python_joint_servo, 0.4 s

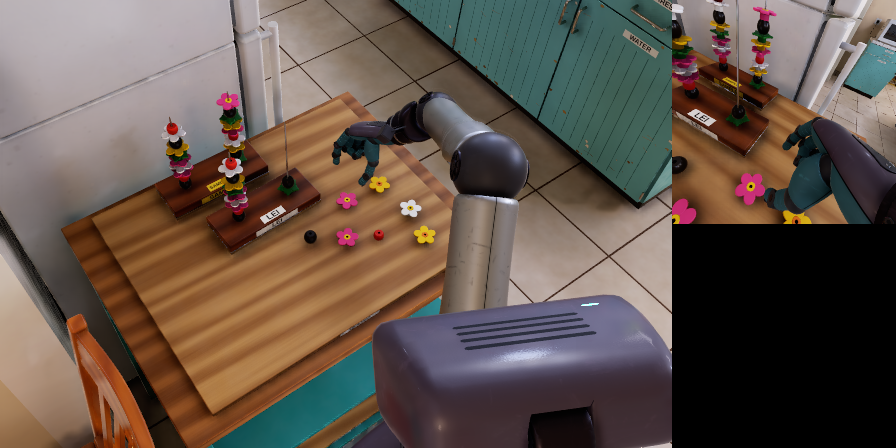R joints 42 53 9 70 46 52 -68, 624 -234 78, -3 37 -93, 98 17 4, 38, tips 15 10 125, 15 83 126, 7 44 74, -10 41 64, -21 39 59. Torso joints 664. Base. Camera -91 335 1141, 47 -35 -81, -58 -82 2
arm.servo_j([0.735, 0.930, 0.161, 1.220, 0.799, 0.909, -1.187])
arm.gripper.move(0.038)
arm.move_thumb(0.015, 0.010, 0.125)
arm.move_index(0.015, 0.083, 0.126)
arm.move_middle(0.007, 0.044, 0.074)
arm.move_ring(-0.010, 0.041, 0.064)
arm.move_little(-0.021, 0.039, 0.059)
torso.move(0.664)
base.move(0.000, 0.000, 0.000)

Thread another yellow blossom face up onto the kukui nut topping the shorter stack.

arm.servo_j([0.831, 1.001, 0.153, 1.158, 0.781, 0.978, -1.261])
arm.move_thumb(0.015, 0.011, 0.125)
arm.move_index(0.015, 0.084, 0.126)
arm.move_middle(0.007, 0.043, 0.074)
arm.move_ring(-0.010, 0.041, 0.066)
arm.move_little(-0.021, 0.039, 0.060)
